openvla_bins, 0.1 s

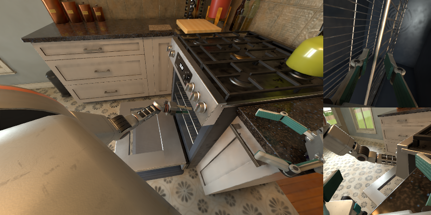R 271 65 322, -86 -27 44, 50 -63 59, 144. L 210 24 894, 94 9 33, 31 -67 -68, 34. Camera 1229, 0 -67 -74

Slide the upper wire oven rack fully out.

128 128 128 128 128 128 255 128 128 128 128 128 128 0
